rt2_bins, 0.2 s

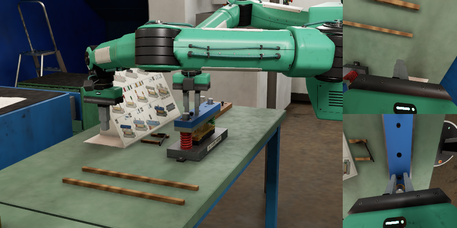R 512 60 138, 1 -1 -100, -99 -16 -1, 21. L 715 250 121, 0 0 -100, 100 0 0, 0. Base. Camera -46 1349 513, 42 -87 -26, -90 -43 -3

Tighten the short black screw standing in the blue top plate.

0 128 128 128 128 128 219 205 128 128 128 128 128 128 255 128 128 128
